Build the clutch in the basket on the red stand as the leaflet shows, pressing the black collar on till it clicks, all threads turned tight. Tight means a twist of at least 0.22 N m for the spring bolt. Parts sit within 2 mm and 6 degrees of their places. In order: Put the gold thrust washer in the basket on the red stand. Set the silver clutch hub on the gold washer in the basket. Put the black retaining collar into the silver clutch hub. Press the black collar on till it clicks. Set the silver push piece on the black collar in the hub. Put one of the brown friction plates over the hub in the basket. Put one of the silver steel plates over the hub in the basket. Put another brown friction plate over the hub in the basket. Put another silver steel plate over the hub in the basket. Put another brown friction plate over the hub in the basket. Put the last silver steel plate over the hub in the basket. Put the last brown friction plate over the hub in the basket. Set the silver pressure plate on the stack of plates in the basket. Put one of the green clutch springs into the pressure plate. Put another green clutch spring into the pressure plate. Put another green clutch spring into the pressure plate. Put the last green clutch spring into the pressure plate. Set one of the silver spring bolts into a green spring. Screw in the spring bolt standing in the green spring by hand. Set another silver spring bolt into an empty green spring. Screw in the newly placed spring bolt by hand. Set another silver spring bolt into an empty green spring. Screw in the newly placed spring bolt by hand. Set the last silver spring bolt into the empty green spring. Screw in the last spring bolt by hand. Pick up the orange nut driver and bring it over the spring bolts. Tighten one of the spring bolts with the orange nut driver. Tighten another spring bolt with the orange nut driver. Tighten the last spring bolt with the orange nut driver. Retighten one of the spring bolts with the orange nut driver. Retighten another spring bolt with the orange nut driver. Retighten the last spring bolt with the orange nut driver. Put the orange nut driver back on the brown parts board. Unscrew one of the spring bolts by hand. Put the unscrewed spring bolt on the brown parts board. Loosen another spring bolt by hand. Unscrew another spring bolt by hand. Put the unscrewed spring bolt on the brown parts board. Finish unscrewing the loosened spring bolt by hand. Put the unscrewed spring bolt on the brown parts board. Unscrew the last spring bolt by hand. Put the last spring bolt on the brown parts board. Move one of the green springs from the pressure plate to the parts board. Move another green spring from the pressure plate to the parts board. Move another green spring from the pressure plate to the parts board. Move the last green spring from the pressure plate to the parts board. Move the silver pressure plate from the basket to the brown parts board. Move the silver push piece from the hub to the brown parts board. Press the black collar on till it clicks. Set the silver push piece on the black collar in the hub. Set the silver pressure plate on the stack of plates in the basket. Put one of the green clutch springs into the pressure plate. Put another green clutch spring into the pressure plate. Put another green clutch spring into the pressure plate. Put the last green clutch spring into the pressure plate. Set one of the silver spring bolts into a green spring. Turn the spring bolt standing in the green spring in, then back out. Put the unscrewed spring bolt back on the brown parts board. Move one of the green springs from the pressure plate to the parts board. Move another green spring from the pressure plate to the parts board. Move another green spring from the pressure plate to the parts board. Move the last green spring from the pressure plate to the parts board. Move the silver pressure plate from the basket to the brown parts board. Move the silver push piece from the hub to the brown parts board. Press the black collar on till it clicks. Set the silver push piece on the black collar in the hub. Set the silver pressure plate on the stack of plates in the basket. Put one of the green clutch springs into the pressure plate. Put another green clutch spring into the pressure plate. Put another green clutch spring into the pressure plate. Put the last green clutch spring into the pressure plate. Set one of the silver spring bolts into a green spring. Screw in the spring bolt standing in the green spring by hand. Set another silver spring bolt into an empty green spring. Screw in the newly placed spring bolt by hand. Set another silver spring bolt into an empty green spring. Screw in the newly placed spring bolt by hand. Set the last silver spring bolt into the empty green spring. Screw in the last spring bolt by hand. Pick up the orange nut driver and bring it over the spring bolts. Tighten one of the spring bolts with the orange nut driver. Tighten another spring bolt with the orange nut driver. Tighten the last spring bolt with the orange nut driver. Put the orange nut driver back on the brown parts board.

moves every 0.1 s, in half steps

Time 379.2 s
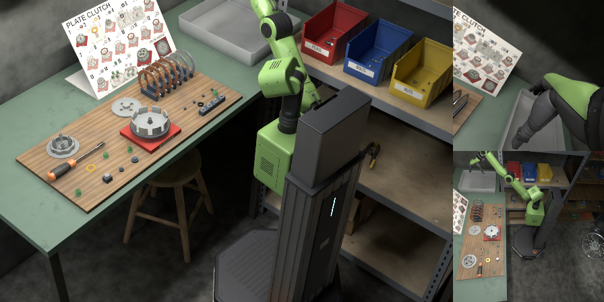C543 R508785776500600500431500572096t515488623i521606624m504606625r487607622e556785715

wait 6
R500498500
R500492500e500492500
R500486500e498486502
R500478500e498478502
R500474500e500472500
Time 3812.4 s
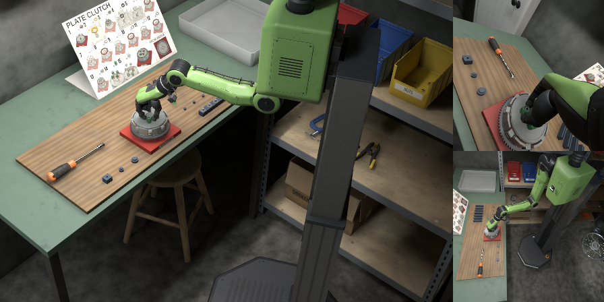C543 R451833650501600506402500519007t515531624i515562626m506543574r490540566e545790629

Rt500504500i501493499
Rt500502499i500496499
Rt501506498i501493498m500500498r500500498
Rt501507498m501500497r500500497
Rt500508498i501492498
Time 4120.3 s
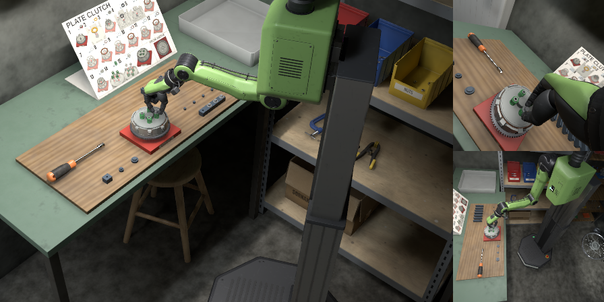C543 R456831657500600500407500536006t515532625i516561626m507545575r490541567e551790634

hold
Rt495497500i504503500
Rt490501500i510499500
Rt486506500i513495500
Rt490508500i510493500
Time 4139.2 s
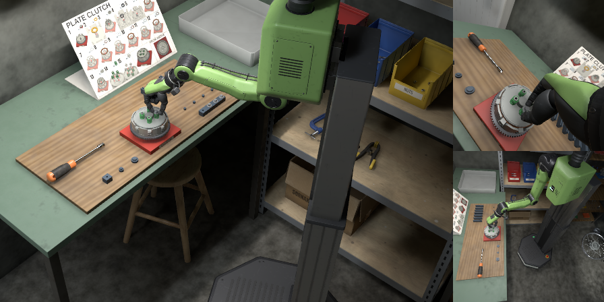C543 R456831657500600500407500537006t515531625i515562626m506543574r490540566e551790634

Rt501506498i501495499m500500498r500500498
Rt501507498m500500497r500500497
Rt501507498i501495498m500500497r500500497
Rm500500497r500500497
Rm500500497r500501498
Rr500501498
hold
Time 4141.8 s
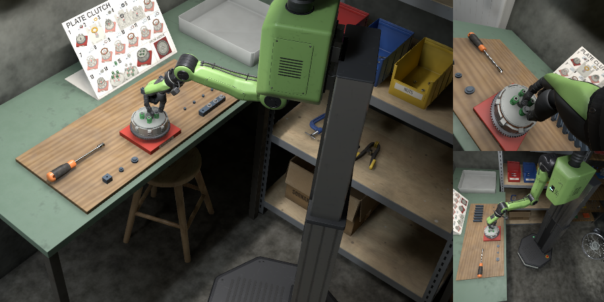C543 R456831657500600500407500537000t503538624i527556625m506544575r490541566e551790634

Ri497497499m500500501r500500501
Rt506502500
Rt507502499i497498499
Rt508502499i496498499
Rt509502499i495498499m500500501
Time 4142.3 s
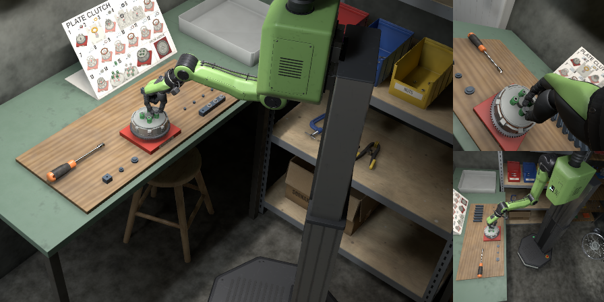C543 R456831657500600500407500536001t507535624i522558626m506544576r490541567e551790634

Rt509502499i494498499
Rt509503499i495497499
hold
Rt504499500i498502500
Rt503496500i499505500
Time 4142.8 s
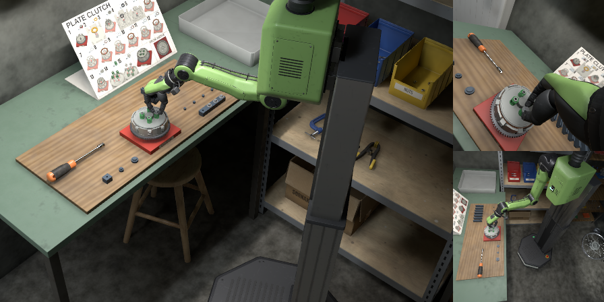C543 R456831657500600500407500536005t515532625i516561626m506544577r490541567e551790634

Rt502495500i499506500
Rt498496500i501504500
Rt492499500i506501500
Rt487504500i511497500
Rt487507500i512494500
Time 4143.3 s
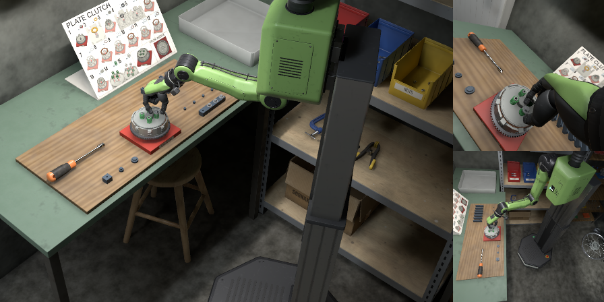C543 R456831657500600500407500537009t506530625i524563626m506544577r490541567e551790634

Rt493507500i507493500
Rt500507500i501493499
Rt505507499i496493498
Rt506507499i496494498
Rt505503499i497497499
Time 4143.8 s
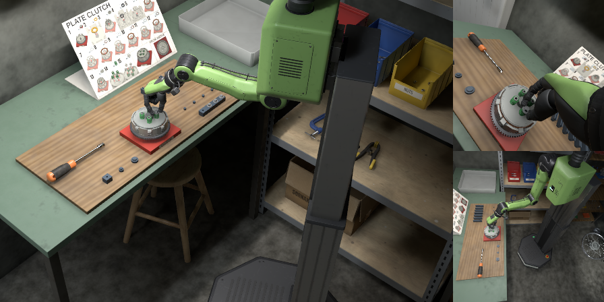C543 R456831657500600500407500537000t504538624i526556625m506544577r490541567e551790634

Rt505502500
Rt506502500i497498499
Rt506502500i496498499
Rt507502499i496498499
Rt507502499i496498499
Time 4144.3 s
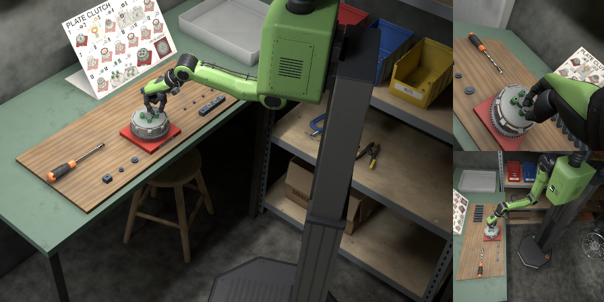C543 R456831657500600500407500536000t507536624i522558625m506544577r490541567e551790634

Rt508502499i497498499
Ri497498499
Rt507503499
Rt503496500i499504500
Rt501494500i500506500
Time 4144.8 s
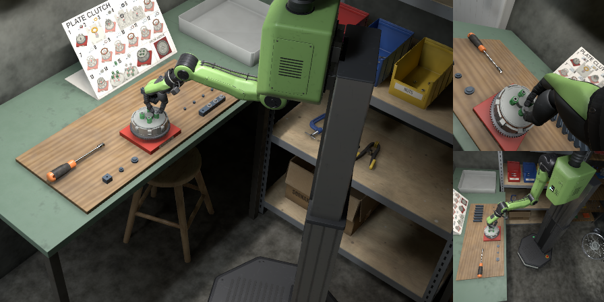C543 R456831657500600500407500536004t511533624i519561625m506544577r490541567e551790634

Ri502506500
Rt496498500i505502500
Rt492502500i507498500
Rt490505500i508495500
Rt494506500i506494500
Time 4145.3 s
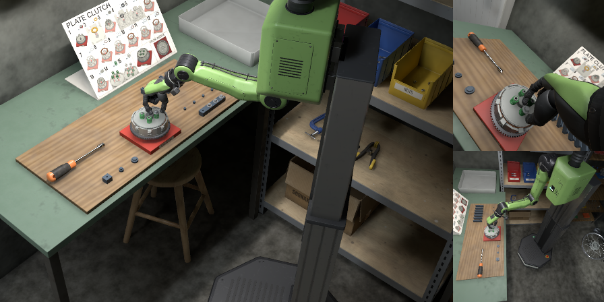C543 R456831657500600500407500537006t502532624i528561625m506544577r490541567e551790634

Rt499506500i502494500
Rt504507500i498494499
Rt505507500i495493499
Rt505504500i496496499
Rt505503500
hold
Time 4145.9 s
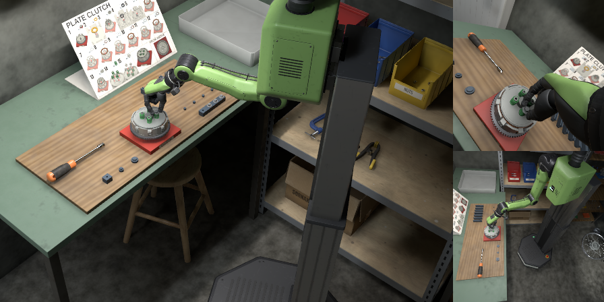C543 R456831657500600500407500537000t504538624i526556625m506544577r490541567e551790634

Rt505502500i498498499
hold
Rt505502500
Rt505502499i498498499
hold
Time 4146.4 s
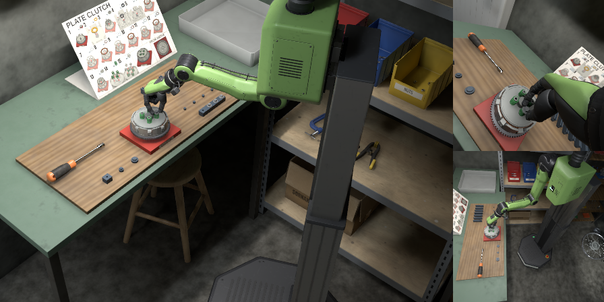C543 R456831657500600500407500536000t505537624i524557625m506544577r490541567e551790634

Rt505503500i498497499
Rt501499500i500501500
Rt499496500i502504500
Rt498496500i503504500
Rt498497500i503502500
Rt497500500i503500500
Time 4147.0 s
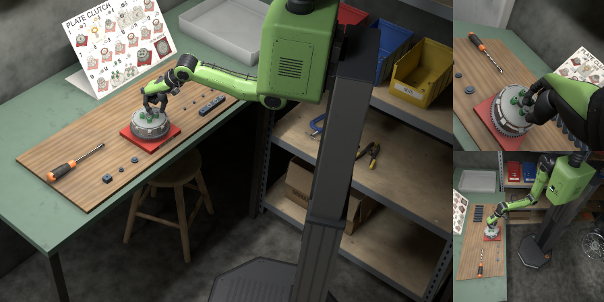C543 R456831657500600500407500537005t504533624i526561625m506544577r490541567e551790634

Rt496502500i503498500
Rt497503500i503498500
Rt500504500i501496500
Rt504505500i498495499
Rt506506500i495493499
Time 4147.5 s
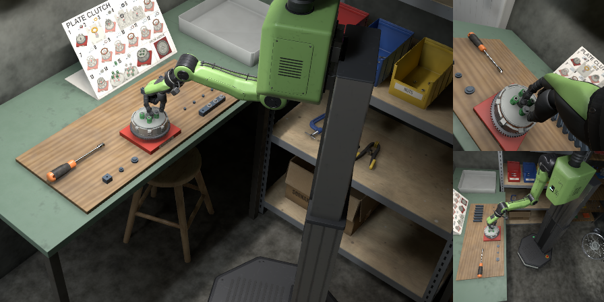C543 R456831657500600500407500537000t502537624i529557625m506544577r490541567e551790634

Rt506504500
hold
Ri498497499
Rt504503500
hold
hold
Ri498497499
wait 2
Rt504504499
Rt502502500i500499499
Rt499498500i503502500
Rt497496500i504504500
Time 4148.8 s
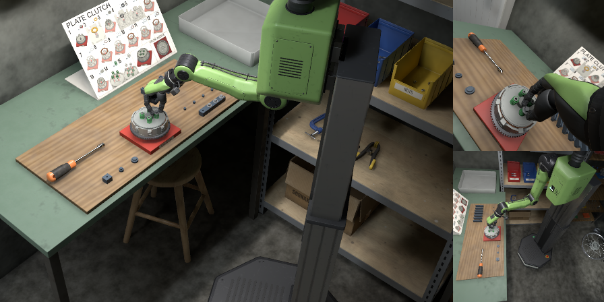C543 R456831657500600500407500536000t504537624i526557625m506544577r490541567e551790634

Rt499495500i501505500
Rt504494500i496506500
Rt509494500i491506500
Rt511495500i490504500
Rt499501500i501499500
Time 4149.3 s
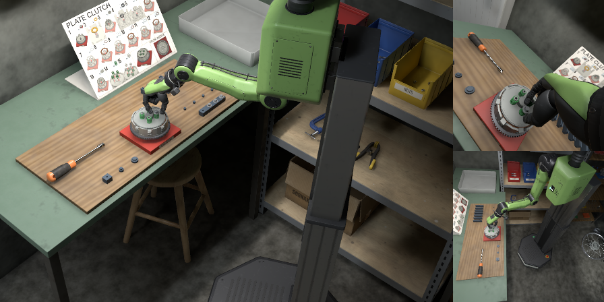C543 R456831657500600500407500537011t511529624i519565626m506544577r490541567e551790634

Rt502500500i498500500m500499498
Rt504499500i497501500m500499497r500499499
Rt506500500i494502500
Rt503506500i497496500m500500499
Rt501506500
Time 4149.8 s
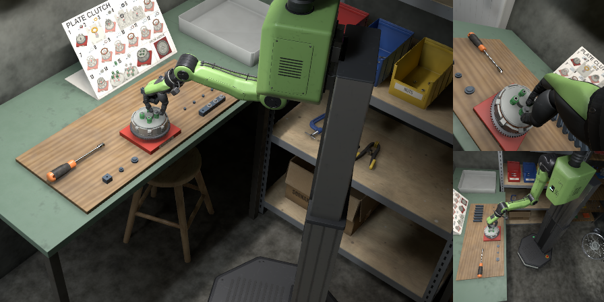C543 R456831657500600500407500537009t515530625i516565626m506543574r490540566e551790634

Rt500506500i500494500
Rt500500499i500494500
Rt500505498i500495498
Rt501507498i501495498m500500497r500500497
hold
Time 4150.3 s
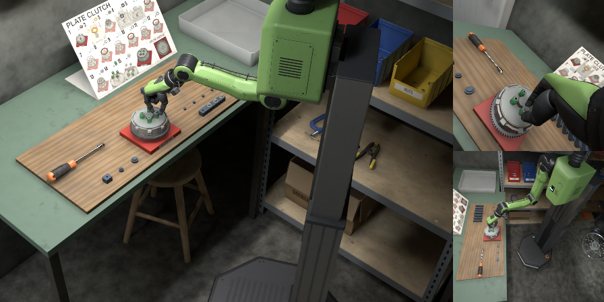C543 R456831657500600500407500537005t515532625i515561625m506544574r490540565e551790634

Rm500500497r500500497
Rt501506499m500500497r500501498
hold
hold
hold
hold
Rm500500499r500500499
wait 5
Rt500504499m500500501r500500501
Rt500497500i500503500m500500502r500500502
